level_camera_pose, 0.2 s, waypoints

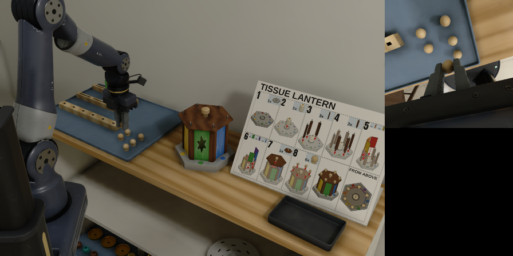R -227 747 1225, 1 100 0, 79 -1 -61, 19. Base. Camera 842, 0 53 85, 100 -1 0
R443687556501600500579499439019 B500500500

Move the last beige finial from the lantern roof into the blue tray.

R434696558501600501579500439000
